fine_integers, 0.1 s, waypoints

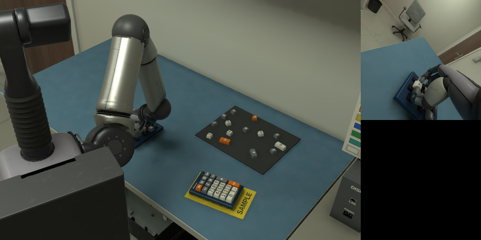R 371 -331 842, 15 5 -99, 93 33 15, 5, tips 15 26 91, 15 51 91, 6 37 58, -8 35 51. Base. Camera -682 65 1787, 68 -38 -62, -48 -88 1
37059,-33101,84237,17552,24836,1875,534,1489,2610,9074,1528,5107,9145,553,3701,5750,-815,3476,5092,0,0,0

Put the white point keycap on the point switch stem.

37124,-32804,84109,17485,24891,1914,142,1522,2897,8968,1583,4910,9059,550,3698,5821,-813,3428,5123,0,-40,9
